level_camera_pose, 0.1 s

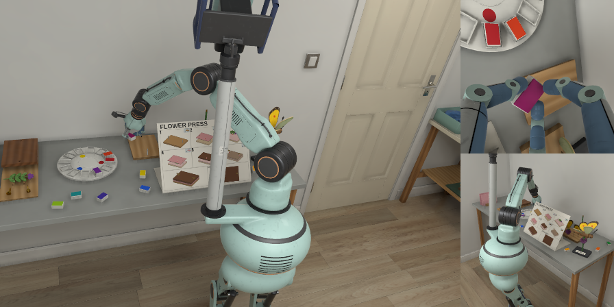R -345 957 1591, -32 87 39, 39 -26 88, 25, tips 0 -22 147, 14 8 145, -20 12 147. Base. Camera 1113, 7 54 84, 99 -12 0
R414739648468587539539474588025t500500500i500500500m500500500 B500500500

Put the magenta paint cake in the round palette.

R402744637462586533525475593010t500506498m506493497
